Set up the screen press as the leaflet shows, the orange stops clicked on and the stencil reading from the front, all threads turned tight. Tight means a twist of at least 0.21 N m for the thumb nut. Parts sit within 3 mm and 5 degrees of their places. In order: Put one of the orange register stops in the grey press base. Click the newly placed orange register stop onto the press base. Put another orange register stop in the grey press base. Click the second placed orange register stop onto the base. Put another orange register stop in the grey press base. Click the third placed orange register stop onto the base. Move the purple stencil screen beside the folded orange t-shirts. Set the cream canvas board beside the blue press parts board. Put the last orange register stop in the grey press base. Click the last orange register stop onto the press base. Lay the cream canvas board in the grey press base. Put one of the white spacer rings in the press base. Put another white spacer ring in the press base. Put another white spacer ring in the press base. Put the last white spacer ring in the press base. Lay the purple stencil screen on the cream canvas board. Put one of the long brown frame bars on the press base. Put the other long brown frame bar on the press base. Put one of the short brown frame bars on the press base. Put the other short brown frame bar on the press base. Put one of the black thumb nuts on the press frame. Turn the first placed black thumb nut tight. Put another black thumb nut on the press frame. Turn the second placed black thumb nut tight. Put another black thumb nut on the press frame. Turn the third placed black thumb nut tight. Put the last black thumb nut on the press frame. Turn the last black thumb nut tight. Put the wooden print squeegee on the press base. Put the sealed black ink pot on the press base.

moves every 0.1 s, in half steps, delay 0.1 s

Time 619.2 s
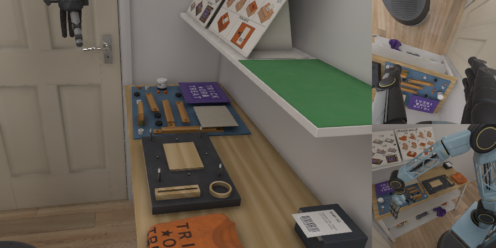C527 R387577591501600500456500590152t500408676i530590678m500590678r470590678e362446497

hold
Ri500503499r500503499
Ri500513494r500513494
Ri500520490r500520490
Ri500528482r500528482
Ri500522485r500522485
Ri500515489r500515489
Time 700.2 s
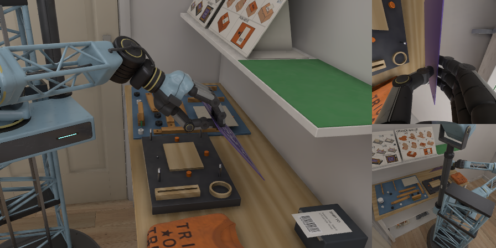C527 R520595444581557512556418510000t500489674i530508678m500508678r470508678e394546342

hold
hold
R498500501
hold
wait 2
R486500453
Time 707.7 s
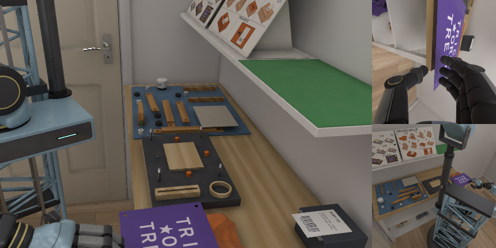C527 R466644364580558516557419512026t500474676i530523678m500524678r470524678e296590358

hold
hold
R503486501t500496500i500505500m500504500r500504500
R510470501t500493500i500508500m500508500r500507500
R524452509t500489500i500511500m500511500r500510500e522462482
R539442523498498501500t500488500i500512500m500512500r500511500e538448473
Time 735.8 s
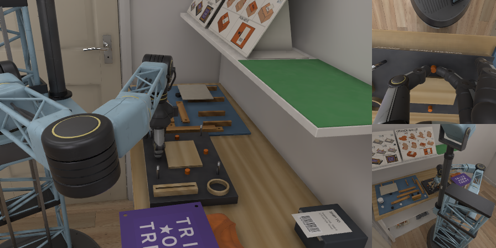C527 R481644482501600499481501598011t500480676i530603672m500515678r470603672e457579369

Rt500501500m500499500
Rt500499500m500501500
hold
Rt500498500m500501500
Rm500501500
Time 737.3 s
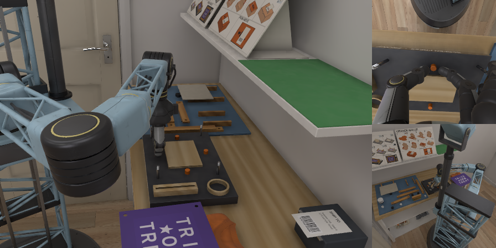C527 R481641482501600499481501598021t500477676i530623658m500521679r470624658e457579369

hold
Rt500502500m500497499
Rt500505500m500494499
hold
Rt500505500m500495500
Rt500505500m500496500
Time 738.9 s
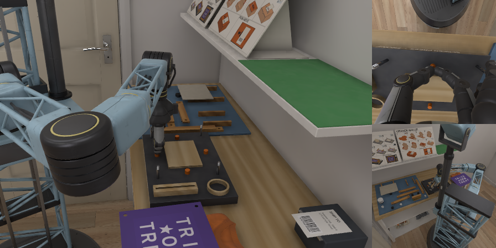C527 R480641483501600500480500598000t500491675i530619662m500508677r470619662e457578369

R501526497t500513494i500492506m500479490r500492506
R501530497t500510496i500492505m500484494r500494504
Rt500506498i500494504m500490497r500497502
R501530497t500503499i500499500m500494499r500502498
Ri500505497
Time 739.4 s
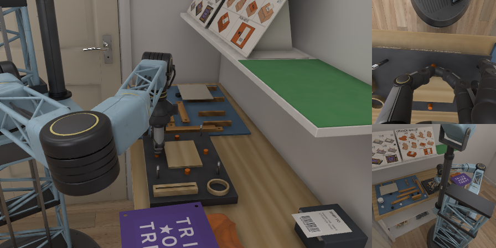C527 R481642482501600500481501598000t500491674i530608669m500509677r470610669e457578369

Rt500503500i500506496m500491498r500504497
R500526500t500502500i500505497e501522502
R500512500t500484508i500505497m500511506r500504497e501512502
R500496500t500445511i500508494m500546509r500508494e499502498
R501484497t500422504i500510492m500575502r500510492e497492499
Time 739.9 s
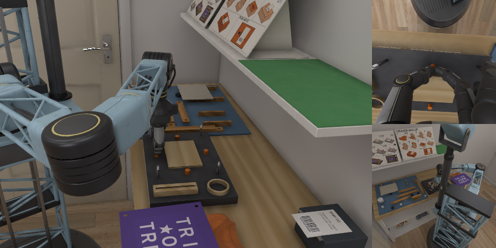C527 R481641483501600499480501598001t500489675i530616664m500514680r470615665e457578370

R500472500t500429497m500569495r500508493e499486503
R503454521m500543492e516472519
R507446547501500497500t500477492e535466540
R511462582e561464571
R516482609500500496500e580474599
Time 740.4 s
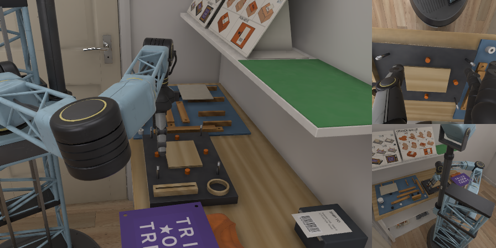C527 R482631489502600500481501598152t500410677i530624657m500589679r470624657e461573373

R518498624500500496500t500498499e584482613
R519504626501502495500e576488616
R519506626e567494613
R519508626504500495500e559500614
R519508626503500493500e552500618
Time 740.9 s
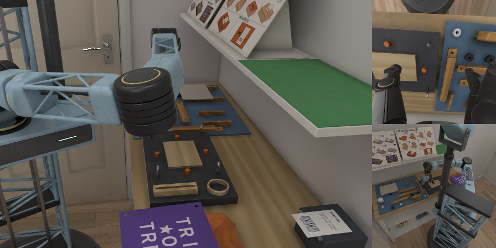C527 R486631523505600500482501598152t500407676i530625657m500590678r470624657e481568404

R519508626503500493500e544498621
R519508626503500493500e537500620
R519506626503500493500e529500620
R519506626e523502621
R519508626503502493500e517506618
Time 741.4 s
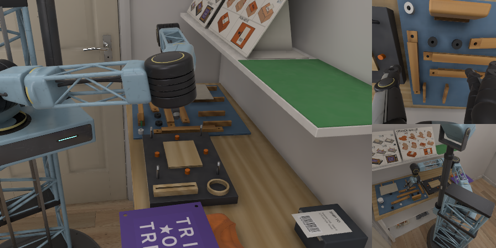C527 R491633557509600501482501598152t500407676i530625657m500590678r470624657e492567437

R519508626e509504618
R518508624503500493500e503504615
R521506625505500492500e497504616
R521506625e491504617
R519508626503500493500e484506619
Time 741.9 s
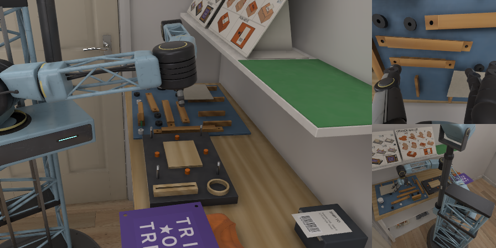C527 R496634591513599502483500599152t500407676i530625657m500590678r470624657e493568470

R519508626503500493500e478510620
R519508619503500493500e474512609
R519506610503500493500e469508604
R516506593503502493500e470510590
R512508574503500493500e474510569
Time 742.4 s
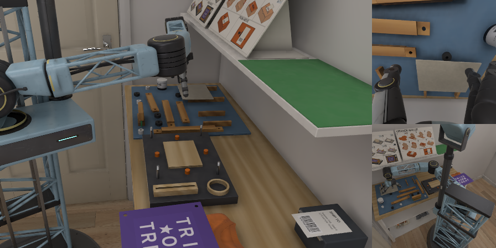C527 R500636623517599503484500599152t500407676i530625657m500590678r470624657e486570502

R510512548504500495500
R507512528
R506510510
R504508502
hold
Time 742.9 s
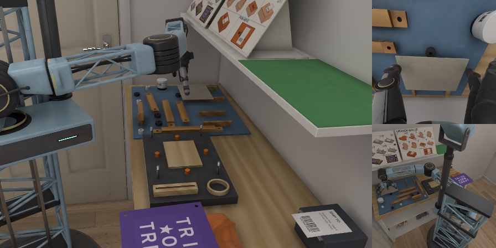C527 R502638633519598504484499599152t500407676i530625657m500590678r470624657e482572514

R499500498
hold
hold
hold
Rt500496498i500499500m500505497r500499501
Rt500487492m500515492r500498502
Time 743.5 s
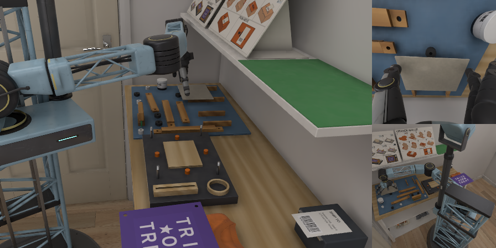C527 R502639633519598505484498599152t500407676i530625657m500590678r470624657e482572514

Rt500478485m500523486r500496503
Rt500477482i500496502m500523485r500495503
Rt500483486m500516488
Rr500498500
hold
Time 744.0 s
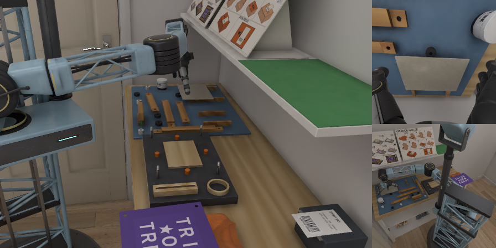C527 R502639633519598505484498599152t500384659i530619660m500616662r470619661e482572514

hold
R500492500
R500488500
R500498500499500503500
R502516499
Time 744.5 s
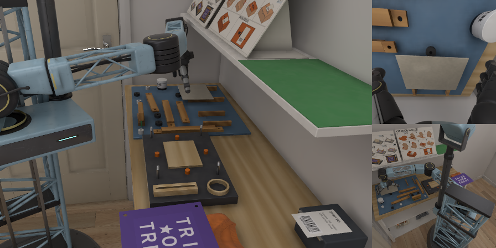C527 R502637633519598505484498599152t500380656i530619660m500617661r470618660e482572514

R502522499
R499516498e503518501
R499508498e502514496
R500506500
hold
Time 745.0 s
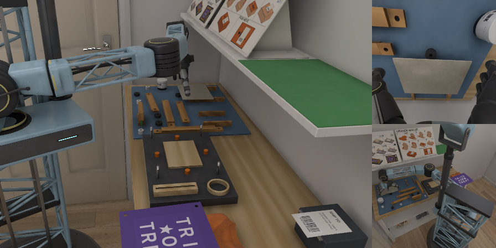C527 R502642633518598504484498599152t500380656i530619660m500617661r470618660e482575514

hold
hold
R499506498499500505500
R499516498498500513500
R502522499497500518500
R502524499495500524500
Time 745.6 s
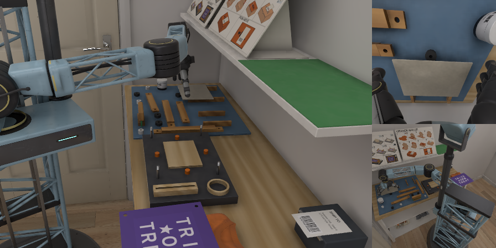C527 R502643633513599504484498599152t500380656i530619660m500617661r470618660e482576515

R501520497497500518500
R500516500499500510500
R500510500
R500508500
R499504498
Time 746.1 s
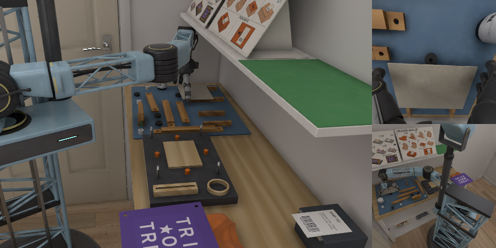C527 R502648633500600501484499599152t500380656i530619660m500617661r470618660e481581518

R499500498
hold
Rt500502502i500498501m500498501r500498501
Rt500505505i500494503m500494503r500494503
Rt500508508i500490506m500491506r500491506
Rt500511509i500489507m500489507r500489507
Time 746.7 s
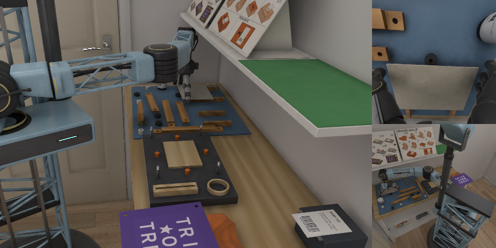C527 R502649632500600501484499599152t500382657i530616662m500615662r470615662e481581518

Rt500507505i500490506m500495503r500495503
Rt500504503i500496503m500499501r500499501
Rt500506503i500499500m500498501r500498501
Rt500508505i500499500m500495503r500495503
Rt500511507i500497501m500493504r500493504
hold
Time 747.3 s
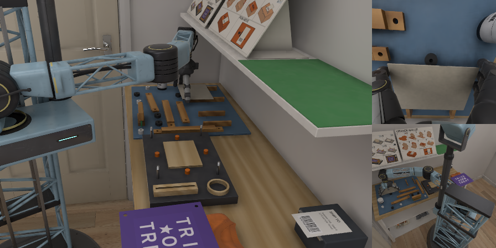C527 R502649632501600501484499599152t500389663i530604668m500610665r470610665e481581518

Rt500509506
Rm500493504r500493504
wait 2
R500494500501500497500
R500484500501500495500e503496493
R498472492504500484500
R496464477506500475500t500508505m500492505r500493504
